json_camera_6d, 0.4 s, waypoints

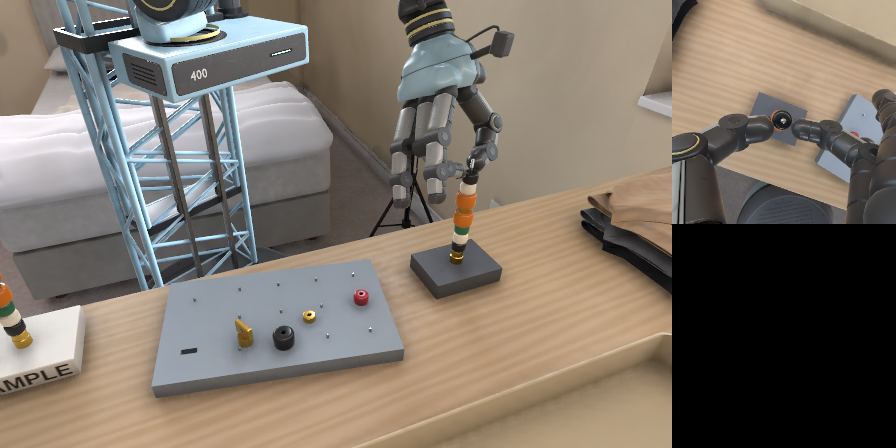R 175 -69 611, 29 95 13, -78 31 -55, 16, tips 0 -22 158, 30 98 175, 0 17 160, -30 98 175. Camera 466, -2 -83 -56
{"arm": {"position": [0.175, -0.069, 0.611], "rotation": [0.559, -0.059, -0.827, -0.777, 0.311, -0.547], "gripper": 0.016, "thumb": [0.000, -0.022, 0.158], "index": [0.030, 0.098, 0.175], "middle": [0.000, 0.017, 0.160], "ring": [-0.030, 0.098, 0.175]}}

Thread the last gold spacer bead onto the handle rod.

{"arm": {"position": [0.172, -0.073, 0.615], "rotation": [0.559, -0.059, -0.827, -0.777, 0.311, -0.547], "gripper": 0.018, "thumb": [0.000, -0.021, 0.158], "index": [0.030, 0.123, 0.158], "middle": [0.000, 0.019, 0.160], "ring": [-0.030, 0.124, 0.158]}}
